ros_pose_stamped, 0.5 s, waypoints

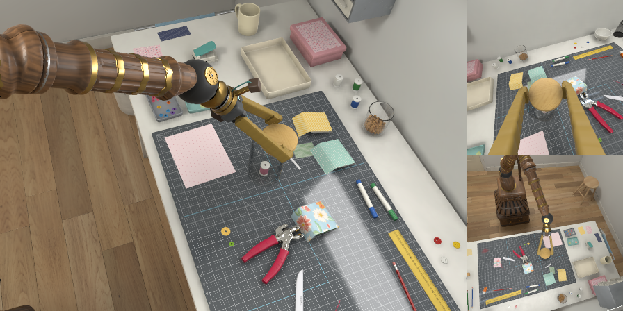R 1092 229 219, 67 -12 -74, -17 -98 0, 97. Camera 685 -383 1167, 24 52 -82, 94 -35 5
pose: {position: {x: 1.0917, y: 0.2287, z: 0.2194}, orientation: {x: 0.928, y: -0.081, z: 0.361, w: 0.033}}
gripper: {position: 0.0975}

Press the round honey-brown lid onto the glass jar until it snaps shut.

pose: {position: {x: 1.0850, y: 0.2524, z: 0.2172}, orientation: {x: 0.930, y: -0.070, z: 0.361, w: 0.027}}
gripper: {position: 0.0847}
